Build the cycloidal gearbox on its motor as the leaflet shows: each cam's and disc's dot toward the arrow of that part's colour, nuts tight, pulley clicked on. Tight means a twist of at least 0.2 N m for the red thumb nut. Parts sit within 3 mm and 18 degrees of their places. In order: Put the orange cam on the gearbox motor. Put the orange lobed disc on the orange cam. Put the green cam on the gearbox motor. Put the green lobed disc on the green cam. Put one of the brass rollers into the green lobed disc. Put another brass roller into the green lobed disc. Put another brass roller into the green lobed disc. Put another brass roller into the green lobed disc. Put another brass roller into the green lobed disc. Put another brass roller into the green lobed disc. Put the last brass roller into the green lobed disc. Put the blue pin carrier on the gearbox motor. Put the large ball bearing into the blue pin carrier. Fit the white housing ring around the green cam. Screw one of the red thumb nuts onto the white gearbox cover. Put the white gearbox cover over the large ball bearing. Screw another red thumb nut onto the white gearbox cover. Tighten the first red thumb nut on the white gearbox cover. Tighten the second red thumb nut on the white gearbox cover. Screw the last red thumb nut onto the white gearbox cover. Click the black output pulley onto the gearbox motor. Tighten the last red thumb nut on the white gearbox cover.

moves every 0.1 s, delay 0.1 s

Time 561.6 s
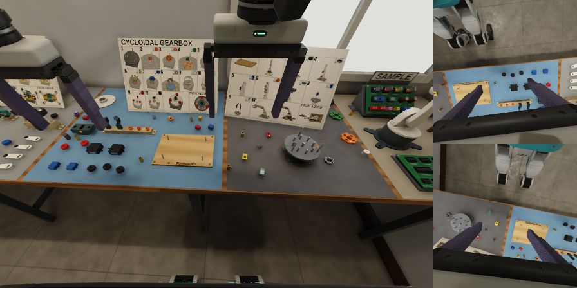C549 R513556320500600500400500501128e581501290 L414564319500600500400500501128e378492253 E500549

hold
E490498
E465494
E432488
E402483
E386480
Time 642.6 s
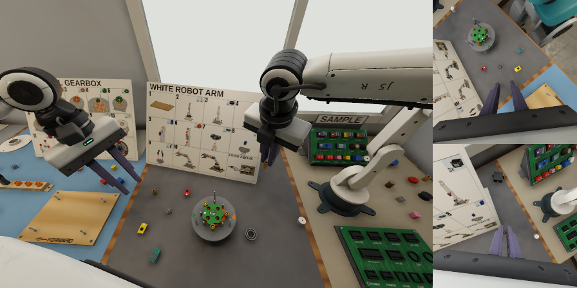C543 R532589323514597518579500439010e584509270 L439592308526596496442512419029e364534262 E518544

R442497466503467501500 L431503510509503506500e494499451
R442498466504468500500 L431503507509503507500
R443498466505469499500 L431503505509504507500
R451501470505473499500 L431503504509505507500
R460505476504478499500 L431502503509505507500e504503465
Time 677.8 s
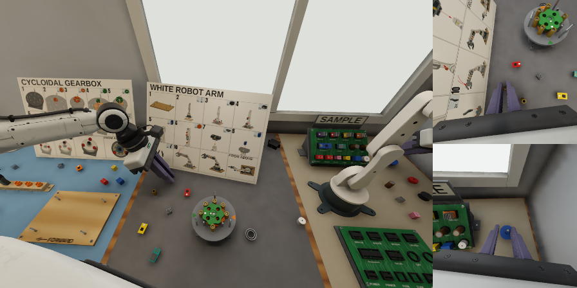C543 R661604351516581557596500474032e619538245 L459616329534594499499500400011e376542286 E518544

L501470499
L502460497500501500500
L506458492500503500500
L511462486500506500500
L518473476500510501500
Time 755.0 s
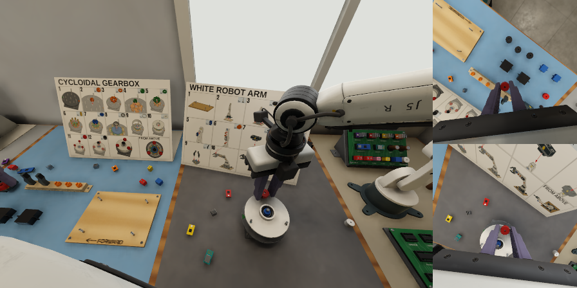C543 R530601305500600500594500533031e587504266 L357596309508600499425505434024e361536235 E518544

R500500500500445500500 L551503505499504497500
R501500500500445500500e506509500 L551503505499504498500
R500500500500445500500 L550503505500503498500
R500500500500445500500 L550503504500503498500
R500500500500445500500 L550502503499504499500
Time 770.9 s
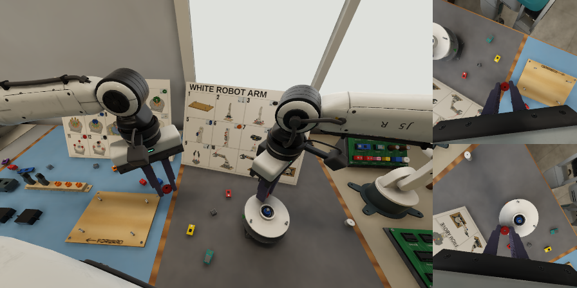C543 R530601305500600500427500432024e595521268 L465595305506600495411503454024e387534299 E518544

R499500500500503500500
R499500500500517500500
R499500500500533500500
R499500500500546500500e498493500
R500500500500553500500
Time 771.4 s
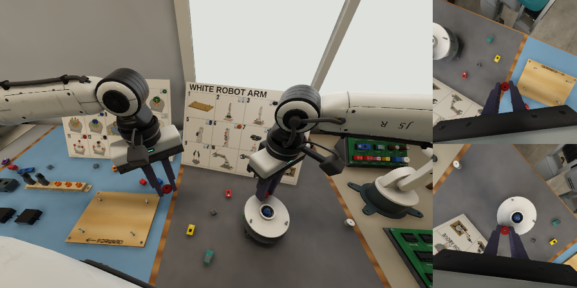C543 R530601305500600500411500454023e594520268 L465595305506600495411503454024e387534299 E518544

R500500500500556500500
R500500500500557500500e498492499
R500500500500557500500
R500500500500557500500
R500500500500557500500e497492499
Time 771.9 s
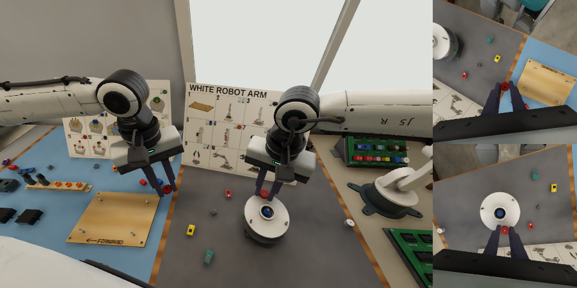C543 R530601305500600500416500554023e593516268 L465596305506600495411503454024e387534299 E518544

R500500500500557500500
R500500500500558500500
R500500500500558500500e497489498
R500500500500557500500
R501500499500557500500
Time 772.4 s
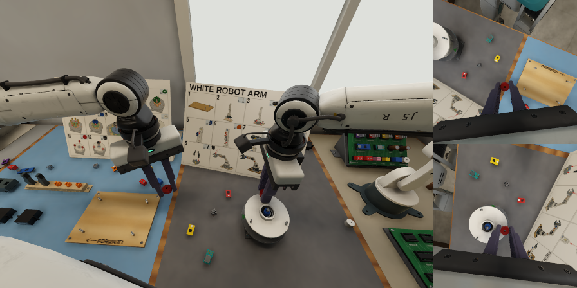C543 R530601305500600500510500600023e591512268 L465595305506600495411503454024e387534299 E518544

R501500499500557500500e495488498
R500500499500558500500
R500500499500558500500
R500500500500558500500
R499500500500558499500e489485498
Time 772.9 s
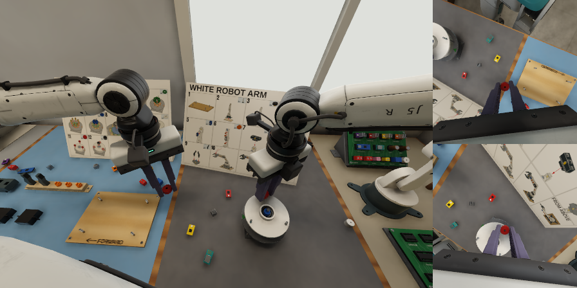C543 R530601305500600500592500538025e589506266 L465595305506600495411503454024e387534299 E518544

R500500500500558499500
R500499500500558500500
R500499500500558500500
R500499501500557500500
R501500500500556500500e485483496
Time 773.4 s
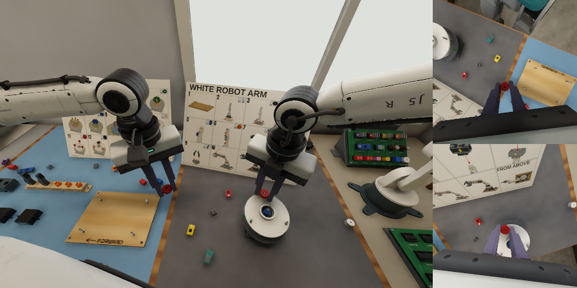C543 R530601305500600500576500435025e584498265 L465595305506600495411503454024e387534299 E518544

R501500500500551500500
R500500500500542499500
R500499500500524499500
hold
hold
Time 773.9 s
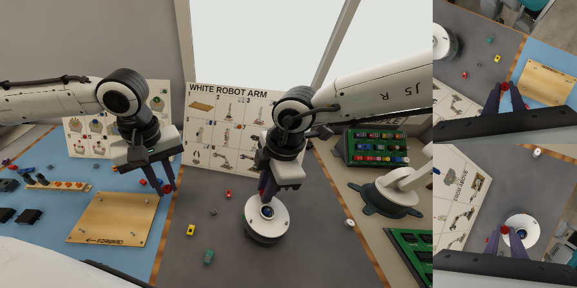C543 R530601305501600500506500400024e577492264 L465595305506600495411503454024e387534299 E518544

R500499499500508501500
R500499499500515501500
R501500499500517500500
R500500499499516500500
R500500499499511500500
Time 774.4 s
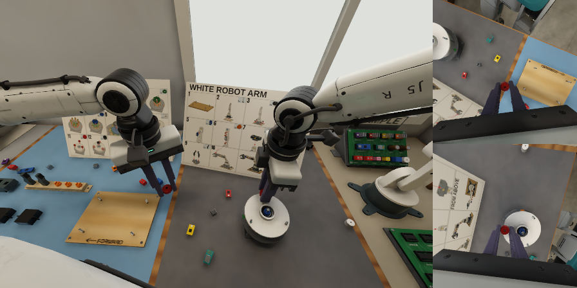C543 R530601305500600501488501401024e576490263 L465595305506600495411503454024e387534299 E518544

hold
hold
R500500499500501500510
R500500499500501500507
hold
hold
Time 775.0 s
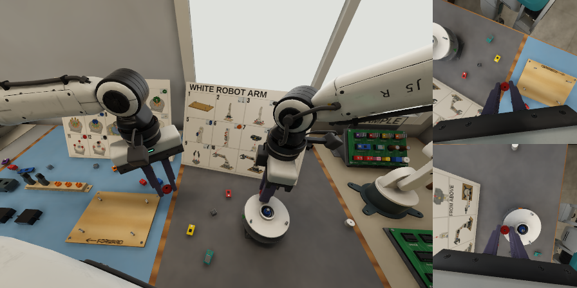C543 R530601305500600500479500402024e575490263 L465595305506600495411503454024e387534299 E518544

hold
hold
hold
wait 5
R500493500 L506499498
R501486500 L514498495
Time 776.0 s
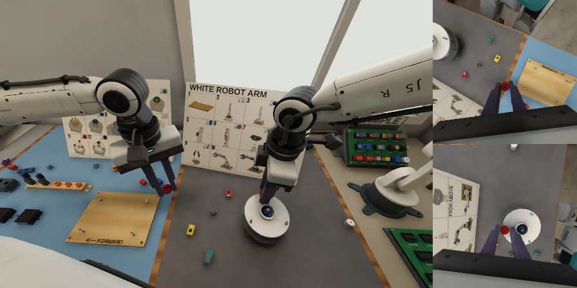C543 R530601305500600500478500402031e575490263 L465595305506600495411503454024e387534299 E518544

R507482498500499499500 L524497492501500501500
R515482495500497498513 L533496489e536493524
R528485491500495498500 L543494486501500501500e548488527
R542490487500493497500 L551493484502500501500e558489528
R554495483501491496500e538498474 L555493482502501501500e566491524
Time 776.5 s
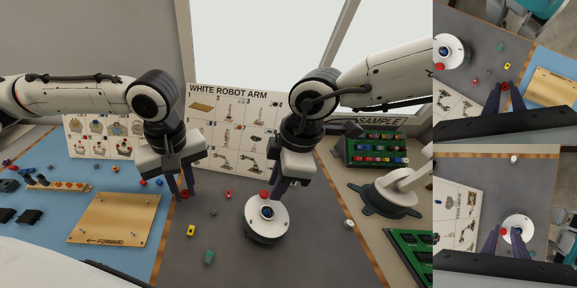C543 R537592303502600500483501402036e581485257 L481593300504600496411502454024e404530310 E518544

R559498482501491495500e551510472 L556493482501501501500e567490517
R562502481500491495500e559527470 L553495482501500501500
R563502483500490494500e559536467 L549495484501500501500
R563503484501490494500e554542463 L540499487501500500500
R563503485502491493500e547546459 L529505490501500500500
